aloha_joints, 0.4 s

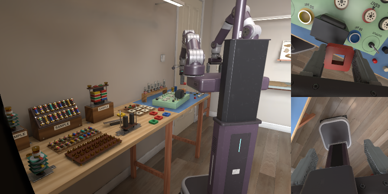R joints -18 6 16 124 0 34 18, 334 -100 304, 0 0 -100, 0 -100 0, 94. L joints -12 50 12 74 0 45 -105, 542 87 198, 0 -1 -100, 89 -45 0, 51. Torso joints 818. Base. Camera -1042 671 498, 96 -15 -26, -15 -99 0
[-0.211, 0.868, 0.206, 1.284, 0.004, 0.779, -1.826, 0.54, -0.307, 0.105, 0.281, 2.166, -0.001, 0.590, 0.308, 1.00, 0.818, 0.000, 0.000, 0.000]

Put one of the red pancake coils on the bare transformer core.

[-0.215, 0.874, 0.203, 1.276, 0.002, 0.786, -1.820, 0.44, -0.297, 0.107, 0.282, 2.165, 0.003, 0.589, 0.295, 1.00, 0.818, -0.023, 0.024, 0.000]
